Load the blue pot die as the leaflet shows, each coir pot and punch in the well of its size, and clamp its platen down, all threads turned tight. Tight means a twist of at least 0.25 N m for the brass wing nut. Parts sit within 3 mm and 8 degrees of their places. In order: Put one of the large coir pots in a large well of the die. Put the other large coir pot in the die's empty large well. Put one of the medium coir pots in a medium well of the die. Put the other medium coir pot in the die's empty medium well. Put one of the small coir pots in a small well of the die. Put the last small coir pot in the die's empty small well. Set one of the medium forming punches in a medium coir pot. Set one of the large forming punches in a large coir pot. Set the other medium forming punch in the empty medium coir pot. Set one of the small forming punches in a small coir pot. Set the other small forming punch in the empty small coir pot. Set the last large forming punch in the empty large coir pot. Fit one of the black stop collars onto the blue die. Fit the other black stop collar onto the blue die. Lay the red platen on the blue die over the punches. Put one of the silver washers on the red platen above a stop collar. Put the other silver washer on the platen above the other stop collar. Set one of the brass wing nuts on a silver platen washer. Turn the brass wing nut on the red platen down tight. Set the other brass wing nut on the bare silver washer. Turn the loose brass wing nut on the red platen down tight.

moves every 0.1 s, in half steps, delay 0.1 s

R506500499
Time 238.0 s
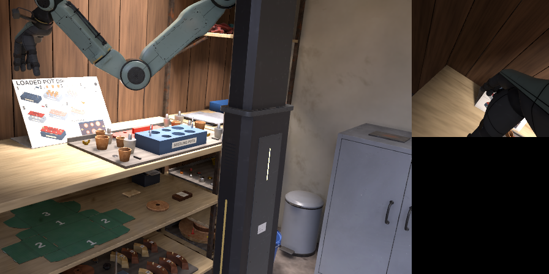C515 R354544591500600499429501570115t519487648i527625649m505626650r484626645e449541585

E500491
E500469
E500448
E500442
E500457
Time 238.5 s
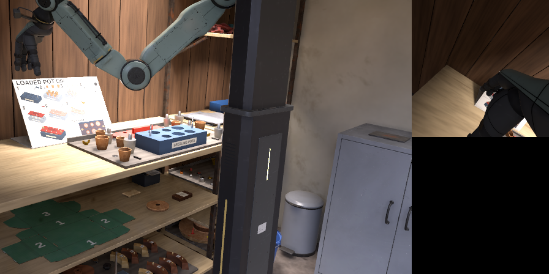C515 R355544592500600498429501570115t519487648i527625649m505626650r484626645e449541586

hold
hold
hold
hold
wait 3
B498500506
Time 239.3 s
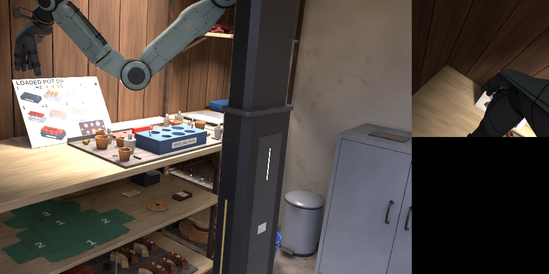C515 R355544592500600498429501570115t519487648i527625649m505626650r484626645e449541586

B494500518
B490500532
R505500488 B487500543
B485499551
R503500491 B483499556
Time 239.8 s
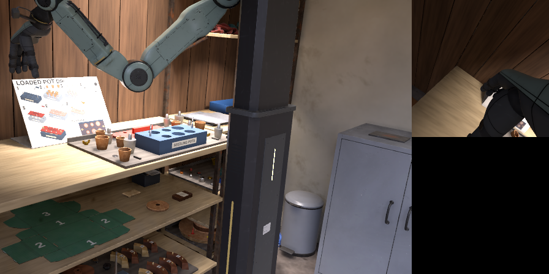C515 R358544574500600498423501564115t519487648i527625649m505626650r484626645e453541576

B482499555
B482499555
B482499554
B486500542
B492500526
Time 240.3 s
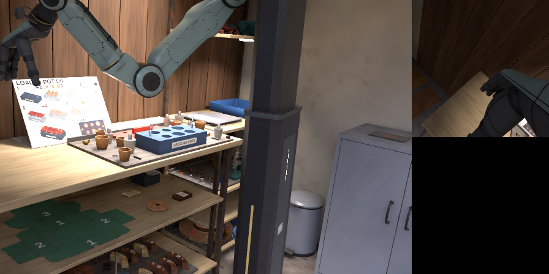C515 R373544533501600498412501547115t519487648i527625649m505626650r484626645e465541554

R501502502 B497500512
R494504509
hold
hold
hold
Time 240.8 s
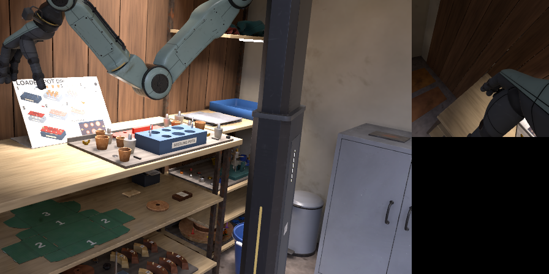C515 R378544523500600499409501542115t519487648i527625649m505626650r484626645e469541550

hold
hold
hold
hold
hold
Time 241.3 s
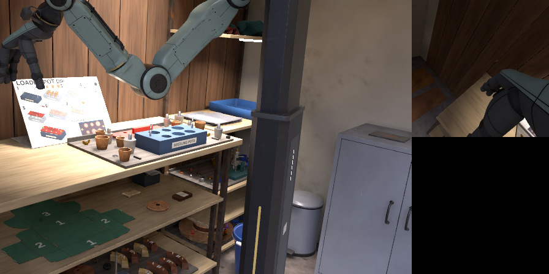C515 R378544524500600499409501542115t519487648i527625649m505626650r484626645e469541550

R504502500500500500500
B500500503
B500500509
B500500518
B500500526
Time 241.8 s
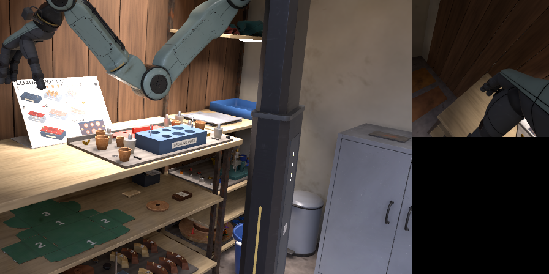C515 R379544523500600498409501542115t519487648i527625649m505626650r484626645e469541550

R499502494 B500500533
R494502497 B500500540
B500500546
B500500552
R465514516 B500500557
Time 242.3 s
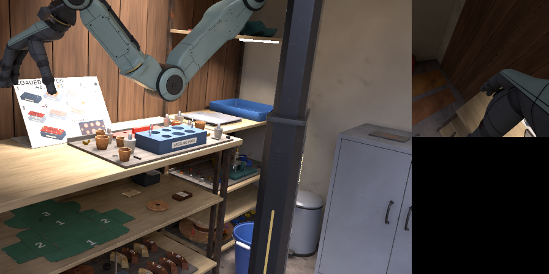C515 R393542498499600499404500529115t519487648i527625649m505626650r484626645e471539540

R484508504 B501500561
B500500564
B499500565
B499500565
B500500564
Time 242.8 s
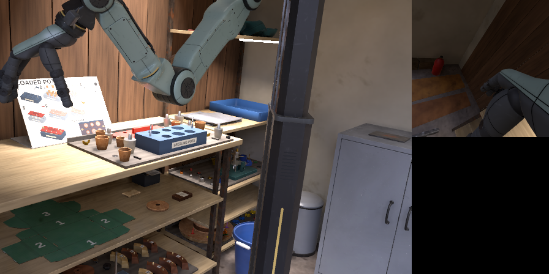C515 R414544465501600499400501505115t519487648i527625649m505626650r484626645e482539524

B500500562
B500500560
B500500557
B500500552
B500500546
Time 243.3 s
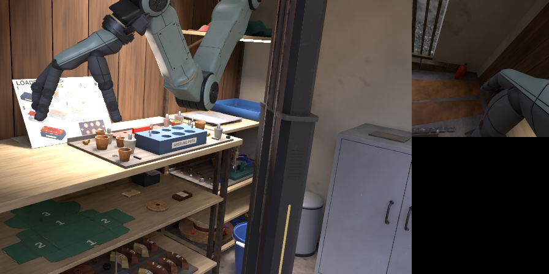C515 R445544437501600499402501482115t519487648i527625649m505626650r484626645e498539511

B500500540
B500500533
R498500500 B500500526
R500500500 B500500518
R498500502 B500500510
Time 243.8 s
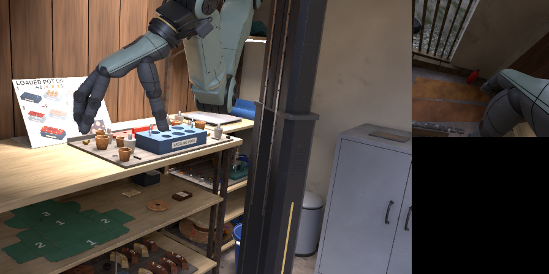C515 R467544425501600499405501468115t519487648i527625649m505626650r484626645e509539505

B496500503
B486500503
B474500504
B468500506
B472500507
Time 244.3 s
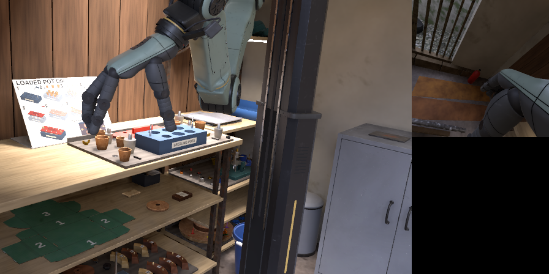C515 R470544428502600499406502467115t519487648i527625649m505626650r484626645e514539507

B485500506
B497500499
B503500488
B503500476
B502500469
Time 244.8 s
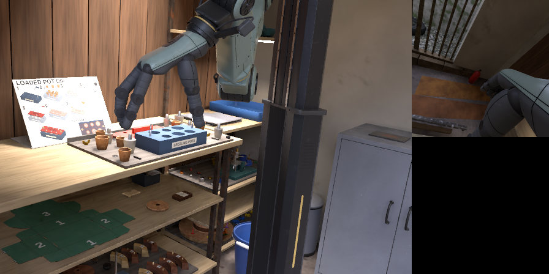C515 R480543430501600499406500467115t519487648i527625649m505626650r484626645e524536506

R501488518 B500500463
B499500455
B500500447
R476484546 B501500442
B501500439
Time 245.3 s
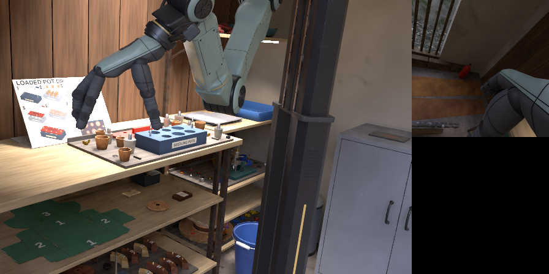C515 R462545436500600501402500480115t519487648i527625649m505626650r484626645e510540517

B500500436
B500500435
R511508473 B500500437
B500500438
B500500440
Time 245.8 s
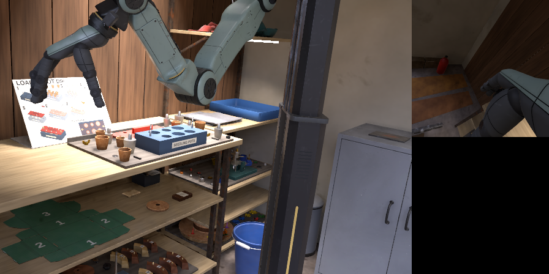C515 R424544472501600499400501506115t519487648i527625649m505626650r484626645e493539530

B500500444
B500500449
B500500455
R504502488 B500500462
B500500470
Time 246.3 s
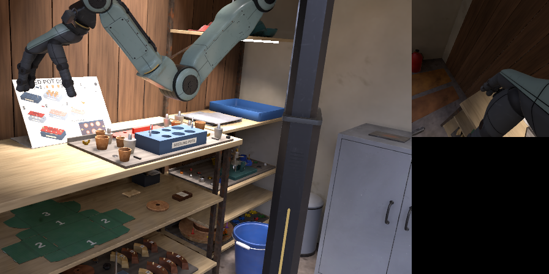C515 R403544501501600498403501526115t519487648i527625649m505626650r484626645e482539545

R498500501 B500500479
B500500488
R504498500
R504500494
hold
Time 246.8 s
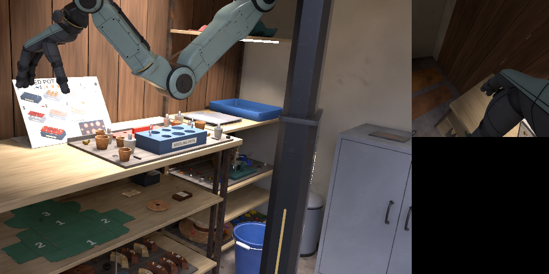C515 R396544514501600498406501534115t519487648i527625649m505626650r484626645e480539550

hold
hold
hold
hold
hold
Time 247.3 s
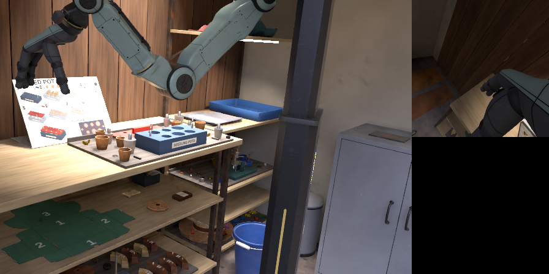C515 R396544513501600498406501534115t519487648i527625649m505626650r484626645e480539549

R499500498
hold
R501502502
R501512502e500512500
R500528500e500528500
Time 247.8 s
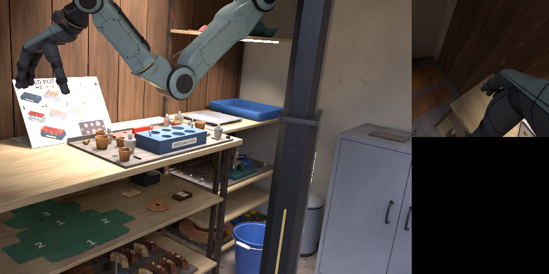C515 R396544513500600499406501534115t519487648i527625649m505626650r484626645e480539549

R499542498e500540500
R499550498e503546501
R500550500e503546501
R501544502e501544502
R500540500e500542500
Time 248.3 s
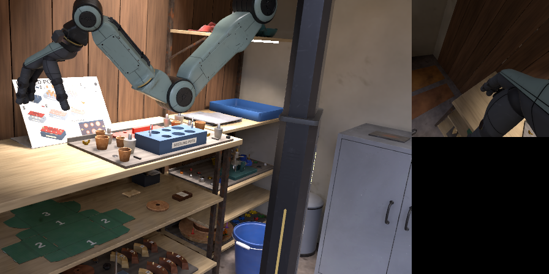C515 R396555513501600499406501534115t519487648i527625649m505626650r484626645e480550550

R500536500e499540498
R500526500e495534496
R500512500
hold
hold
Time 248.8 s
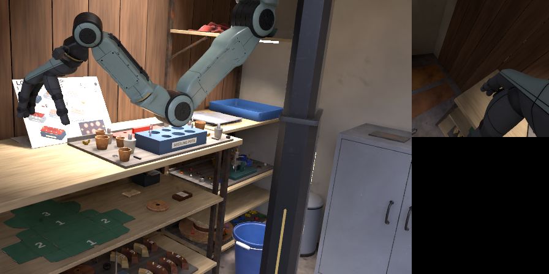C515 R396564513500600499406501534115t519487648i527625649m505626650r484626645e480559549

hold
hold
hold
Ri499500500m500492500r500498500
Ri496500500m500469494r500477500
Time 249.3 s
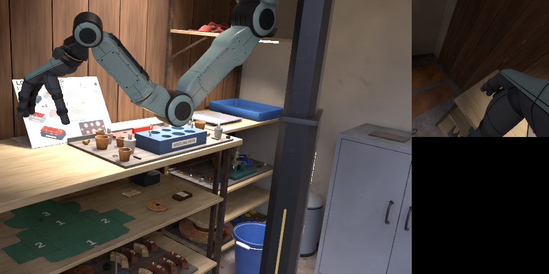C515 R397564513500600498406501534115t519487648i527625649m505626650r484626645e480559549

Ri494500499m501441472r501439484
Ri494500499m502441447r502429448
Rm502465455r502455439
Rr502487456
Rm501497492r501499484
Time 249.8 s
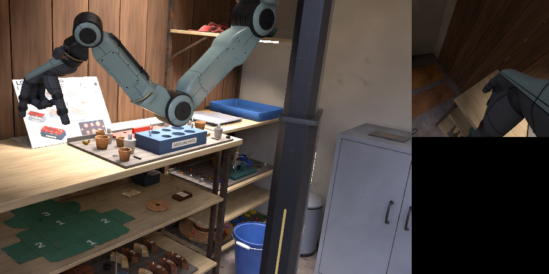C515 R397564513500600498406501534084t520487647i520625648m507555601r486549597e480559549

Rm501499493r500500495
hold
Rr500500499
hold
hold
R501502520t500501501i500492502
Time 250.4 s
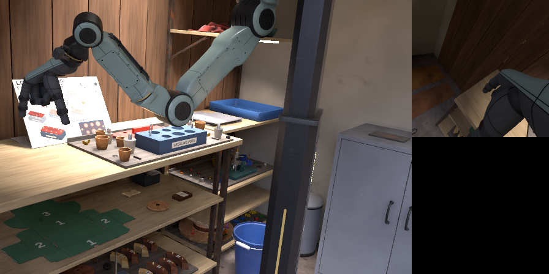C515 R397564513500600498406501534083t520487647i520625648m508552590r486548579e480559549

R502506544t500505501i500489502
R501510564500502500500t500508501i500487501
R502512582t500510501i500489500
R504514595500502500500t500510501i500490500
R505516603500504500500i500495500
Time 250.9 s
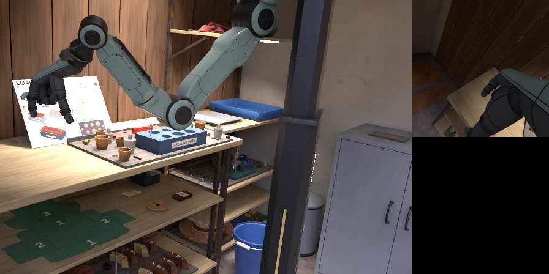C515 R397566526500600498406501535068t520494648i520609650m508552590r486548579e481564557

R505516606502504499500t500504498i500497500
R504516608502504499500t500503498
R504516608502504499500t500506499
R504516608502504499500t500504500
R504516608502504499500t500501500i500498500
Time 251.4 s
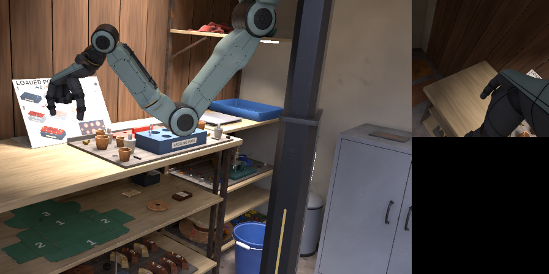C515 R398570553500600498407501537055t520504649i520604650m508552589r486548579e485573573

R503516606502504499500t500505500i500494500m500500499r500500499
R503516606500506500500t500502500i499500500m499500500r500500501
R503516606501506502500r500500501
R505516607503504501500i500503500m500500501
R505516607502504499500
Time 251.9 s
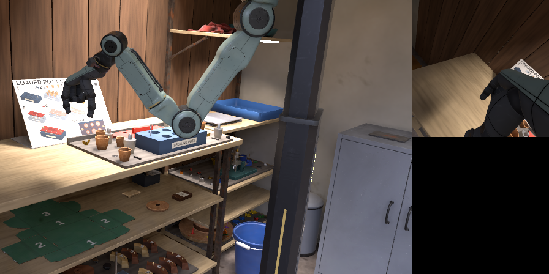C515 R399575586500600499409501542049t520509649i519602650m507552589r486548580e489578588

R504516608502506499500
R503516606
R503516606501504502500
R505516607500506500500
R505516607502506499500
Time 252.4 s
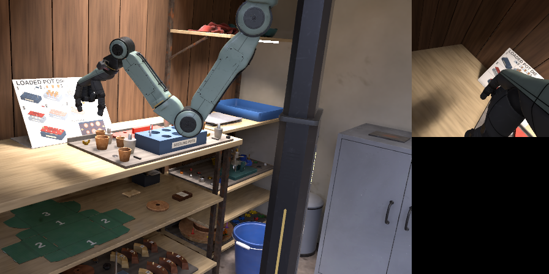C515 R400579616500600499411500545050t520509649i520603650m508552590r486548580e493580600

R503516606503504501500
R503520606503504501500
R504524604
R504532597501504502500
R503540586
